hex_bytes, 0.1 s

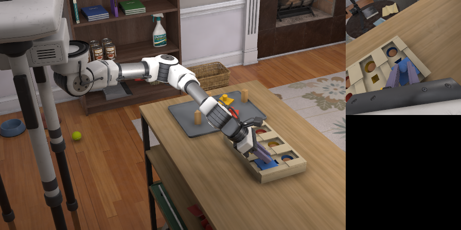R 273 903 1177, 71 70 -6, -9 0 -100, 21. Base. Camera 966, -2 53 85, 100 4 0

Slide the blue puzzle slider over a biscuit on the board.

8167F4810800800800D3B800800800
